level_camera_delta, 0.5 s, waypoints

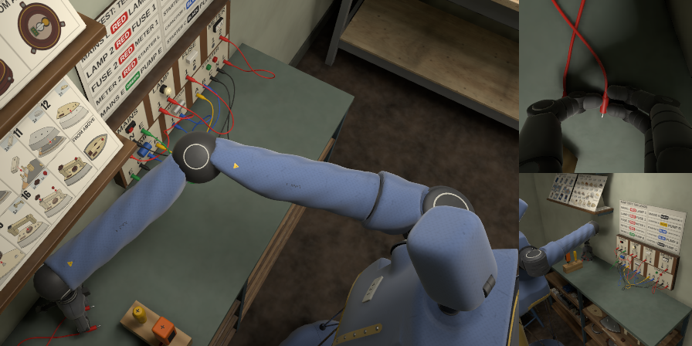R -404 1488 346, -1 100 -1, -40 0 92, 5, tips 0 -16 158, 15 11 159, -15 13 159. Base. Camera 1489, 6 87 48, 100 -7 0

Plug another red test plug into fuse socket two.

R501483500500500500495t500503499i500499500m500498500 B500500500
